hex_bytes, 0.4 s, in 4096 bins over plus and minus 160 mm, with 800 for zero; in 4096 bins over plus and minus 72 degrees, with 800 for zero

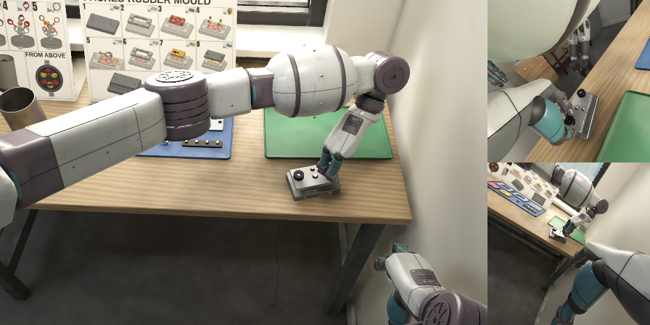R 253 740 264, 0 100 0, 10 0 100, 119, tips 21 -14 152, 30 130 154, 6 130 155. L 223 849 639, -1 100 1, 53 0 85, 18, tips 22 -38 153, 34 -78 154, 9 -76 154. Base. Camera 916, 1 79 61, 100 -1 0

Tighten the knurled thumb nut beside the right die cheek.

8008008008008008000008008008008008008008008008008008017FC7FD8007E3C548048438048007DC7FF8007BF800800800800
